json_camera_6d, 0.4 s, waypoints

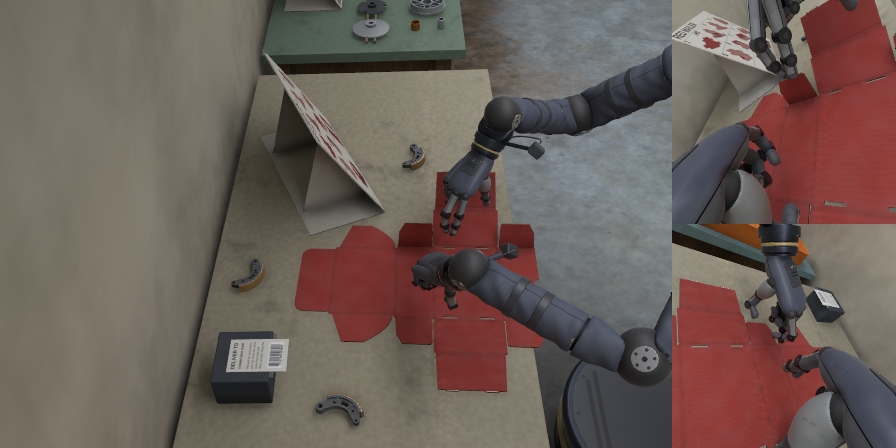R 278 -18 1593, 6 73 69, -74 50 -46, 96, tips 15 -12 123, 23 104 125, 6 107 125, -10 40 66, -21 39 60. L 209 137 1534, 5 67 74, 44 65 -62, 27, tips 16 -17 109, 16 -76 108, 6 -43 73, -10 -40 65, -21 -39 59. Base. Camera 1251, -7 -72 -69
{"right": {"position": [0.278, -0.018, 1.593], "rotation": [0.672, 0.478, -0.565, -0.738, 0.495, -0.459], "gripper": 0.096, "thumb": [0.015, -0.012, 0.123], "index": [0.023, 0.104, 0.125], "middle": [0.006, 0.107, 0.125], "ring": [-0.010, 0.040, 0.066], "little": [-0.021, 0.039, 0.060]}, "left": {"position": [0.209, 0.137, 1.534], "rotation": [0.899, -0.350, 0.262, 0.435, 0.653, -0.620], "gripper": 0.027, "thumb": [0.016, -0.017, 0.109], "index": [0.016, -0.076, 0.108], "middle": [0.006, -0.043, 0.073], "ring": [-0.010, -0.040, 0.065], "little": [-0.021, -0.039, 0.059]}, "base": [0.000, 0.000, 0.000]}

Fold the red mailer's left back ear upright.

{"right": {"position": [0.282, 0.023, 1.622], "rotation": [0.669, 0.482, -0.565, -0.741, 0.493, -0.457], "gripper": 0.096, "thumb": [0.015, -0.011, 0.123], "index": [0.024, 0.106, 0.124], "middle": [0.006, 0.106, 0.125], "ring": [-0.010, 0.040, 0.066], "little": [-0.021, 0.039, 0.059]}, "left": {"position": [0.170, 0.176, 1.528], "rotation": [0.935, -0.288, 0.207, 0.353, 0.695, -0.626], "gripper": 0.028, "thumb": [0.016, -0.016, 0.107], "index": [0.016, -0.078, 0.107], "middle": [0.006, -0.044, 0.074], "ring": [-0.010, -0.040, 0.066], "little": [-0.021, -0.039, 0.060]}, "base": [0.000, 0.000, 0.000]}
